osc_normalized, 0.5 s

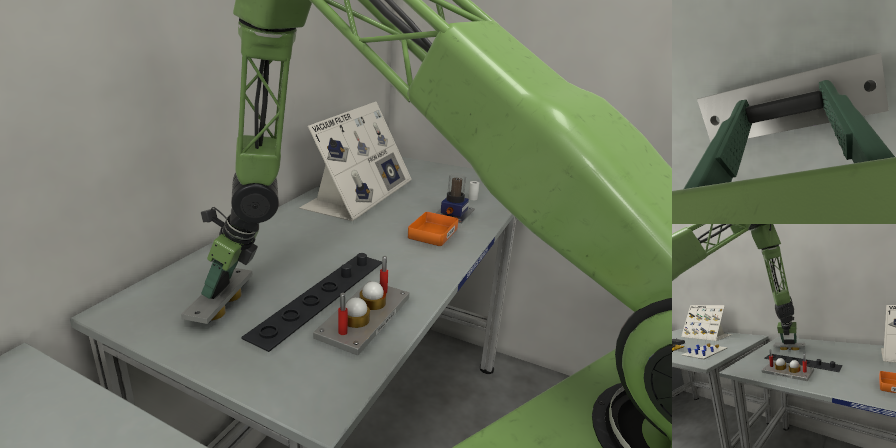R 875 167 50, 34 28 -90, 64 -77 0, 70. Camera -52 465 611, 77 -49 -41, -54 -84 0

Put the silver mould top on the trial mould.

[-0.185, -0.262, 0.459, 0.004, 0.004, -0.065, -0.16]
